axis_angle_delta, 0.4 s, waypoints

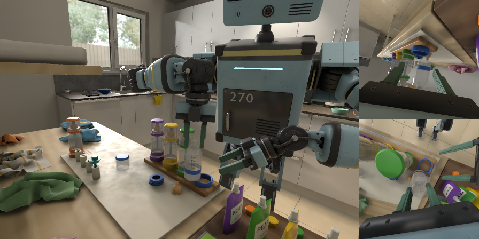R 426 -101 173, 2 0 -100, -32 95 0, 35. L 371 -24 101, 28 -81 -51, 95 33 0, 72. Base. Camera 907 128 380, -83 -49 -25, -51 86 3

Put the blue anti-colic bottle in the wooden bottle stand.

right position: -3.6 2.3 0.0; rotation: 0.16 0.42 0.89 1.1; gripper: 2.9
left position: 0.0 0.0 0.0
base: 0.0 0.0 0.0
